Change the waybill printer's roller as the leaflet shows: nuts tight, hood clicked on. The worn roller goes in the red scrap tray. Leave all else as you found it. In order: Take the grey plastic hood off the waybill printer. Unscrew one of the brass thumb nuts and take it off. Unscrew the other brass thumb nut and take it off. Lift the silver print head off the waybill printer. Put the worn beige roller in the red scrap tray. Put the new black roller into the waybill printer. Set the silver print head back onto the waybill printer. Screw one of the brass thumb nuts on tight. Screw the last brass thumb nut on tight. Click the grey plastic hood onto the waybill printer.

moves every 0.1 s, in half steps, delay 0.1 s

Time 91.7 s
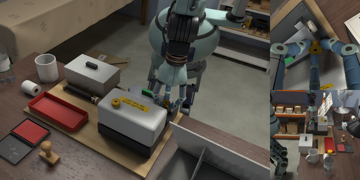C541 R532633390496600493500493400021t500483646i515510646m482509647e544496438

R500498498503382510500
R500500498505382511500i487488492
R502500498505382511500
R502498498505384509500
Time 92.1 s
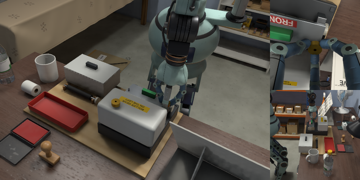C541 R532633390496600493578499437021t500482646i515509646m483509647e544496438

R502498500505384509500
R502500500503382510500
R502500500503382510500
R500498500505382509500
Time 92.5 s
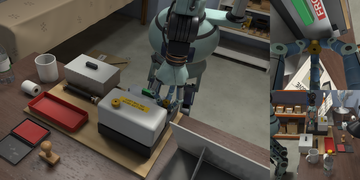C541 R532633390496600492595506531021t500481647i516508646m484509646e544496438

R500500500505384509500i486491492m517493491
R502500500503392510500
R502498500503410508500
R500498500503442506500i484491492m515491492
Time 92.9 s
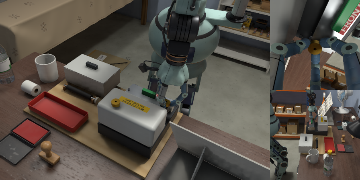C541 R532633390496600492545509589021t500481647i517508646m485510646e544496438

R500498500500474502500
R500496500
R500494500
R500494500
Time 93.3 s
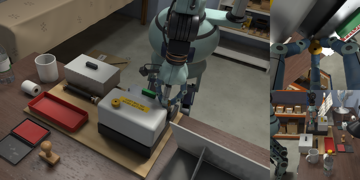C541 R532632390496600492534509594021t500482647i517508646m485510646e544495438

hold
hold
Ri483492492m514490492
hold
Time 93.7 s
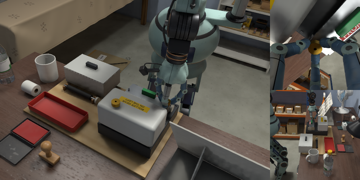C541 R532632390496600492534509594021t500482647i517509646m485510646e544495439

hold
R500488500
R502476500
R502464500
